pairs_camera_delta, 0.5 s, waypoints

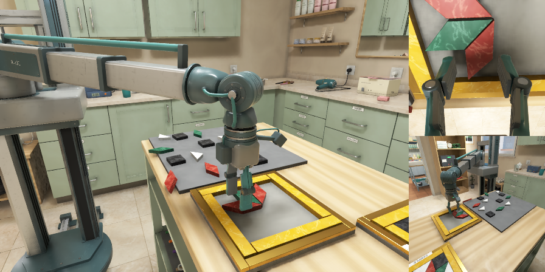R 74 131 530, 2 94 33, 37 30 -88, 50. Base. Camera 346, -3 -94 -33

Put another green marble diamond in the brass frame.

position x=-68 y=-70 z=+82 rotation rx=+0.2 ry=+11.4 rz=+4.0 grip=-1 | base forward=+0 left=+0 turn_left=+0.0
